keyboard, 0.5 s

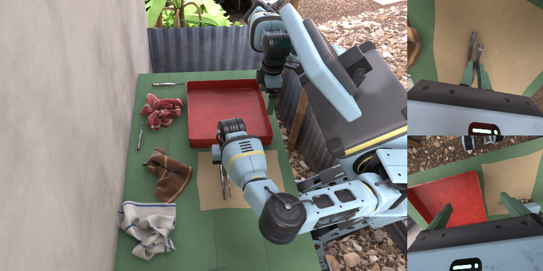R 214 752 865, 0 100 0, 6 0 -100, 110. L 83 928 689, 0 100 0, 100 0 5, 13. Base. Camera 974, 0 73 68, 100 0 0

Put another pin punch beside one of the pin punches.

L> d11 f16 w16 x12
